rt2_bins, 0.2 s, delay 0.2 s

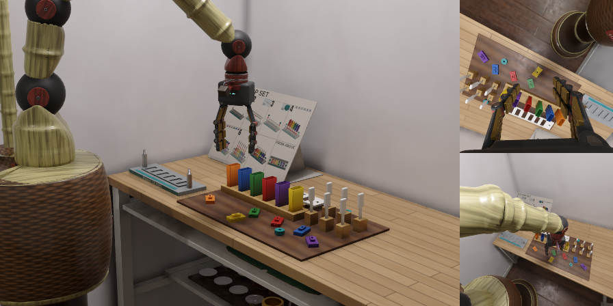R 531 -150 234, -1 -1 -100, -68 74 0, 78. Base. Camera -292 -1901 767, 40 87 -28, 91 -42 0

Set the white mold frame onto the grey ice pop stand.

0 153 145 117 128 128 156 105 128 128 128
